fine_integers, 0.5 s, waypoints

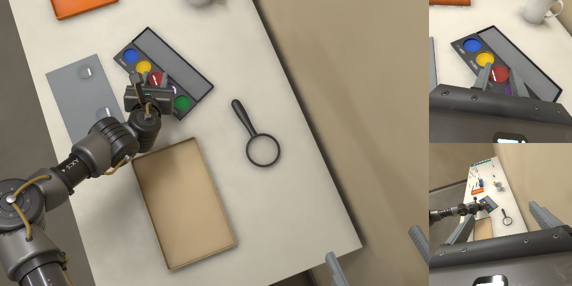R 429 51 471, 69 60 -40, 65 -76 0, 110. L 672 547 26, 77 29 -56, 35 -94 0, 37. Camera 330 251 1083, 23 9 -97, 41 -91 2
42935,5097,47145,-22024,-8191,-14414,11000,67244,54720,2602,-26003,-4676,-13717,3720

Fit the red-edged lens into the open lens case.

42946,5106,47123,-22031,-8194,-14411,11000,67242,54742,2477,-26019,-4686,-13702,5220
